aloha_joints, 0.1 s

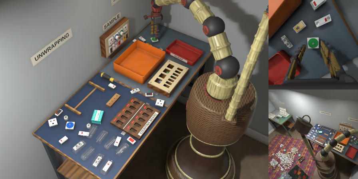R joints 49 47 21 59 0 54 99, 524 -564 72, 0 0 -100, 53 -85 0, 55. Torso joints 253. Base. Camera 248 1228 1474, 16 -64 -75, -97 -24 0
[0.853, 0.821, 0.358, 1.021, 0.003, 0.940, 1.731, 0.42, 0.253, 0.000, 0.000, 0.000]

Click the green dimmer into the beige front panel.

[0.852, 0.830, 0.362, 1.019, 0.002, 0.929, 1.733, 0.42, 0.253, 0.000, 0.000, 0.000]
